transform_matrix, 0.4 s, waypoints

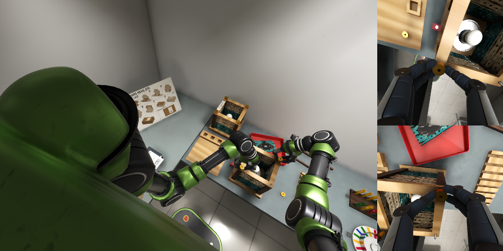R 663 -108 216, 0 0 -100, 33 -94 0, 15, tips 0 -17 145, 12 14 146, -12 17 146. L 486 21 216, -1 0 -100, 34 -94 0, 14, tips 0 16 145, 12 -15 146, -12 -15 146. Base. Camera 90 47 993, 43 38 -82, 66 -76 0
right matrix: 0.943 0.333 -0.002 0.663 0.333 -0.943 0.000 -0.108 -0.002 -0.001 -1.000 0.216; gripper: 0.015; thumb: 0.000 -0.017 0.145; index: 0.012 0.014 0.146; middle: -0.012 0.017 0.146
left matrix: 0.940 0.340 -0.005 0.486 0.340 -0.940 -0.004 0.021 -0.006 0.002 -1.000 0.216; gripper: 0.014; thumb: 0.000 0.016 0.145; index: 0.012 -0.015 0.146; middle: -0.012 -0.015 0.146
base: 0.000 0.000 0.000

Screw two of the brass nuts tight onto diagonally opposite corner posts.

right matrix: 0.942 0.334 -0.001 0.682 0.334 -0.942 -0.006 -0.092 -0.003 0.005 -1.000 0.218; gripper: 0.020; thumb: 0.000 -0.019 0.144; index: 0.012 0.018 0.146; middle: -0.012 0.019 0.146
left matrix: 0.940 0.340 -0.005 0.468 0.340 -0.940 -0.005 0.005 -0.006 0.003 -1.000 0.217; gripper: 0.019; thumb: 0.000 0.020 0.145; index: 0.012 -0.017 0.146; middle: -0.012 -0.018 0.146
